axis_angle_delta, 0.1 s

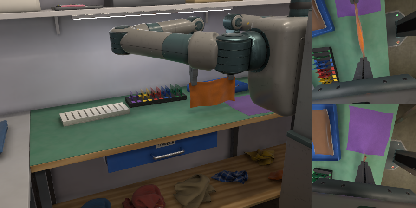R 478 -65 158, 0 -1 -100, -100 4 0, 2. L 485 136 158, 0 1 -100, -100 4 0, 2. Base. Camera -659 789 534, 87 -35 -34, -39 -92 -4

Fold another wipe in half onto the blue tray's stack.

right position: 1.9 -5.3 0.3; rotation: -0.07 -0.96 0.29 1.9; gripper: 0.4
left position: 1.7 -5.3 0.3; rotation: -0.15 -0.98 0.13 2.2; gripper: 0.1
base: 0.0 0.0 0.0
